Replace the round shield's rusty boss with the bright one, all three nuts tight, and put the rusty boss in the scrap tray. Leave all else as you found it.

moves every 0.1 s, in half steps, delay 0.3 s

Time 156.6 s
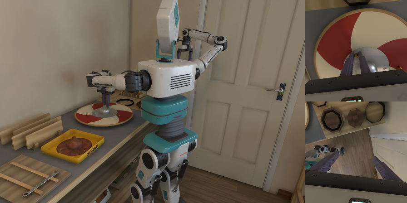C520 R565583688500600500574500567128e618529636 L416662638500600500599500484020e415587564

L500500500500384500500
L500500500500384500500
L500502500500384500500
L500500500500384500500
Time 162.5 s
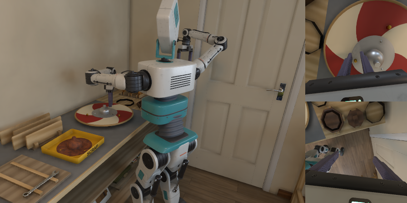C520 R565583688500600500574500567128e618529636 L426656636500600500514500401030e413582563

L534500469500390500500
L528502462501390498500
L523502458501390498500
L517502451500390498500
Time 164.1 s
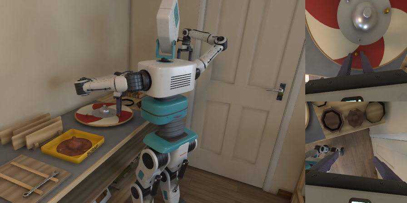C520 R565583688500600500574500567128e618529636 L446657605500600500509500600030e405592542

hold
L500512500500502500500
L500526500
L502530500500502500500
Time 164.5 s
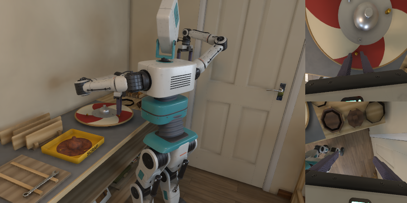C520 R565583688500600500574500567128e618529636 L446657604500600500508500600030e405592542

L502526500
L500516500
hold
hold
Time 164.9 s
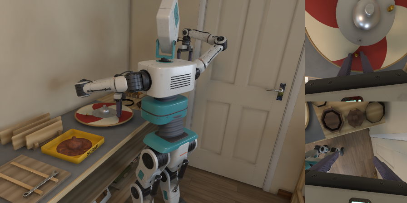C520 R565583688500600500574500567128e618529636 L446662604500600500510500600030e405594542

L500498500500500500470
hold
hold
hold
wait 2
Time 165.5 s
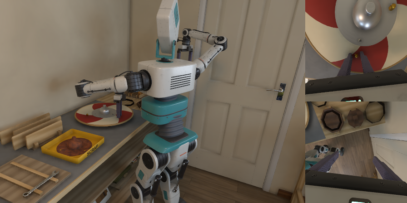C520 R565583688500600500574500567128e618529636 L446663604500600500510500600021e405595541

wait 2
L498484500500478500500
L491470504500454500500
L465476519500428500500
L441492530500412498500
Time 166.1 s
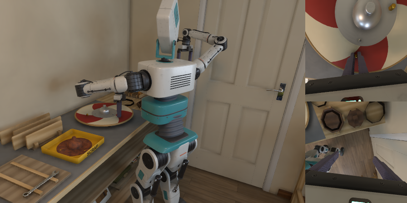C520 R565583688500600500574500567128e618529636 L446663604500600500508500600012e405595541

L443504528500424498500
L460508520500450500500
L480504511500476502500
L495500503500492502500
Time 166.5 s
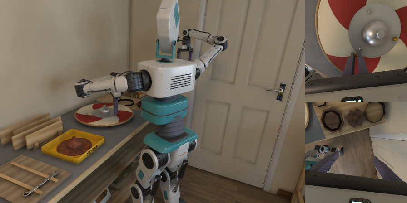C520 R565583688500600500574500567128e618529636 L436659609501600500449501586012e405594541

hold
hold
L500502500
L500504502
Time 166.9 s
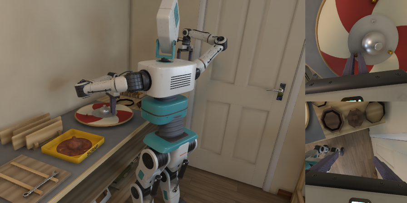C520 R565583688500600500574500567128e618529636 L434660611500600500440500580012e405595541

L502506501
L502508500
L500508500
L500508500
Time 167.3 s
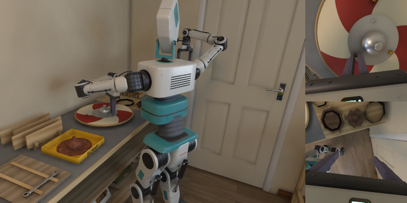C520 R565583688500600500574500567128e618529636 L434660611500600500440500580012e406595541

hold
hold
L500504500500550500500
L500504500500600500500
L500504500500618500500
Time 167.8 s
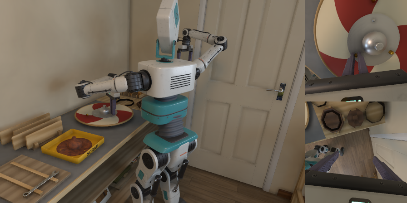C520 R565583688500600500574500567128e618529636 L434661611500600500440500580012e406595541

L500504500500620500500
L500504500500620500500
L500504500500620500500
L500504500500620500500
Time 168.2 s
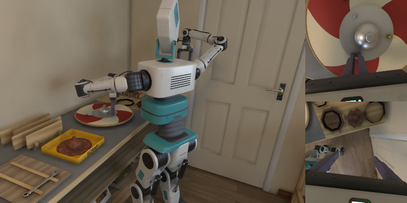C520 R565583688500600500574500567128e618529636 L434661611500600500505500600012e405593542

L500504500500622500500
L500504500500622500500e496482501
L500504500500620500500
L500504500500620500500
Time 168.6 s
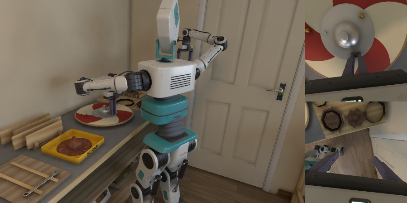C520 R565583688500600500574500567128e618529636 L434661611500600500574500567012e405591542

L500504500500620500500
L500504500500620500500
L500504500500622500500
L500504500500622500500
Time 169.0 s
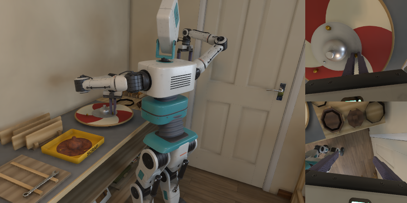C520 R565583688500600500574500567128e618529636 L434661611500600500596500473012e404587542

L500504500500620500500
L500504500500620500500
L500504500500620500500
L500504500500620500500e498486500
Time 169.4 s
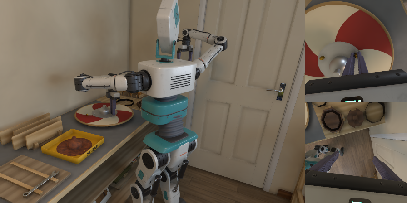C520 R565583688500600500574500567128e617529636 L434662611500600500539500408012e404586543

L500504500500622500500
L500504500500622500500
L500504500500620500500
L500504500500620500500
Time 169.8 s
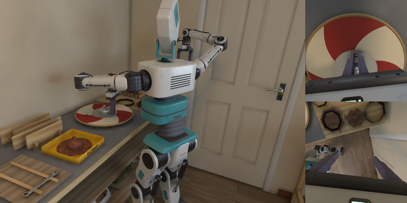C520 R565583688500600500574500567128e617529636 L434662611500600500453500412012e404583543

L500504500500612500510
L500504500500572500508
hold
hold
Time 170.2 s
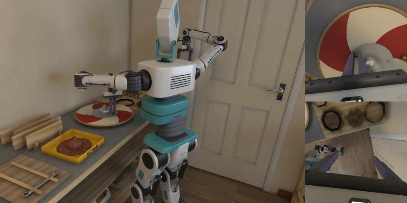C520 R565583688500600500574500567128e618529636 L434662611500600500402500481012e404582543

hold
hold
hold
hold
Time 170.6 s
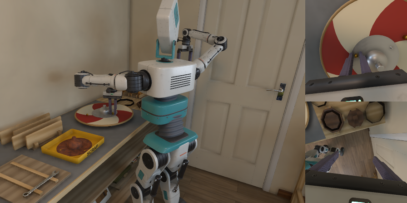C520 R565583688500600500574500567128e618529636 L434662611500600500400500502020e404582543

L500500500500452500500
L500500500500404500500
L500500500500386500500e500502498
L500500500500384500500
L500500500500384500500
